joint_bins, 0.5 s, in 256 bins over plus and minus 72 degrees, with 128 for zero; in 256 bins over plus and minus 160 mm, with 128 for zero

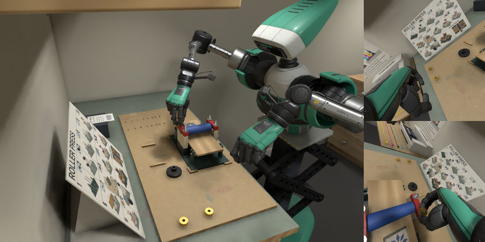R joints 132 45 -110 113 93 -49 28, 520 -49 946, 0 0 -100, 75 67 0, 16, tips 14 32 124, 24 61 124, 7 64 125, -10 42 56, -22 41 51. L joints 146 91 -111 131 79 -78 41, 457 311 985, 1 0 -100, -100 0 -1, 12, tips 17 -28 107, 17 -66 108, 7 -43 74, -10 -40 66, -21 -39 59. Torso joints 162. Base. Camera 831 767 1415, -32 -82 -47, -93 36 1

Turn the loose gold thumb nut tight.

137 111 122 133 105 100 211 0 129 128 127 128 128 128 128 127 127 128 128 128 128 128 128 128 128 128 128 128 128 128 34 128 128 128 128 128 128 128 128 128 128 128 128 128 128 128 128 128 128 128
